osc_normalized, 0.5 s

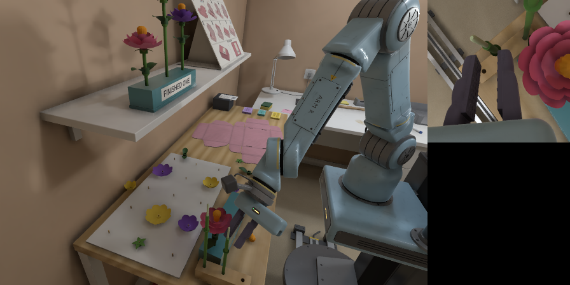R 435 438 140, 35 62 -70, 87 -49 0, 18. Base. Camera 390 753 535, 25 -83 -50, -95 -32 6

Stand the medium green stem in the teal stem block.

[0.030, 0.079, -0.043, 0.000, 0.000, 0.000, 0.49, 0.000, 0.000, 0.000]
